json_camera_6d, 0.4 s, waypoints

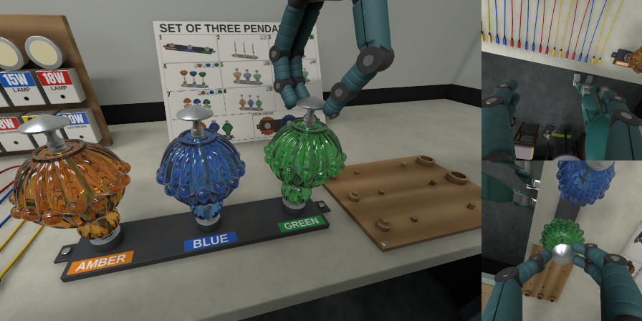R 81 -69 223, 0 85 53, -56 -44 70, 29, tips 0 -24 145, 12 22 146, -12 23 146. L -424 -49 -16, 0 85 53, 93 -20 31, 126, tips 0 75 145, 12 -74 147, -12 -74 147. Base. Head -18 32. Camera 242, 0 -85 -53
{"right": {"position": [0.081, -0.069, 0.223], "rotation": [-0.827, 0.297, -0.477, -0.562, -0.437, 0.702], "gripper": 0.029, "thumb": [0.000, -0.024, 0.145], "index": [0.012, 0.022, 0.146], "middle": [-0.012, 0.023, 0.146]}, "left": {"position": [-0.424, -0.049, -0.016], "rotation": [-0.372, -0.494, 0.786, 0.928, -0.199, 0.315], "gripper": 0.126, "thumb": [0.000, 0.075, 0.145], "index": [0.012, -0.074, 0.147], "middle": [-0.012, -0.074, 0.147]}, "base": [0.000, 0.000, 0.000], "head": [-0.312, 0.563]}

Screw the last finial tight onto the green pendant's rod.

{"right": {"position": [0.080, -0.069, 0.223], "rotation": [-0.942, -0.174, 0.287, 0.335, -0.500, 0.798], "gripper": 0.014, "thumb": [0.000, -0.015, 0.142], "index": [0.012, 0.017, 0.145], "middle": [-0.012, 0.017, 0.145]}, "left": {"position": [-0.424, -0.050, -0.016], "rotation": [-0.372, -0.493, 0.786, 0.928, -0.199, 0.314], "gripper": 0.126, "thumb": [0.000, 0.075, 0.145], "index": [0.012, -0.074, 0.147], "middle": [-0.012, -0.074, 0.147]}, "base": [0.000, 0.000, 0.000], "head": [-0.311, 0.563]}
